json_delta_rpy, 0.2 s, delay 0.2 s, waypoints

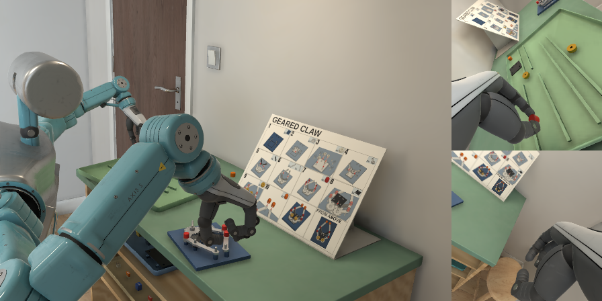R 490 -392 208, 0 0 -100, 99 15 0, 8, tips 18 30 107, 18 63 108, 6 43 74. L 466 627 81, 0 1 -100, -65 76 1, 2, tips 15 -34 124, 16 -57 125, 7 -44 64. Base. Camera 272 -1008 574, 30 90 -30, 95 -30 5

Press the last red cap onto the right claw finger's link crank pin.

{"right": {"position": {"x": -0.1, "y": -0.4, "z": -0.3}, "rotation": {"roll": -0.2, "pitch": 0.1, "yaw": 0.0}, "grip": 0.09, "thumb": {"thumb_x": 0.0, "thumb_y": -0.6, "thumb_z": 0.0}, "index": {"index_x": 0.0, "index_y": -0.1, "index_z": -0.1}, "middle": {"middle_x": 0.0, "middle_y": 0.2, "middle_z": -0.7}}, "left": {"position": {"x": 3.9, "y": -49.1, "z": 11.8}, "rotation": {"roll": -0.5, "pitch": -0.2, "yaw": -0.4}, "grip": 0.00, "thumb": {"thumb_x": 3.0, "thumb_y": -11.0, "thumb_z": -3.0}, "index": {"index_x": 1.5, "index_y": 10.3, "index_z": -3.4}, "middle": {"middle_x": 0.0, "middle_y": -1.0, "middle_z": -1.5}}, "base": {"forward": 0.0, "left": 0.1, "turn_left": 0.0}}
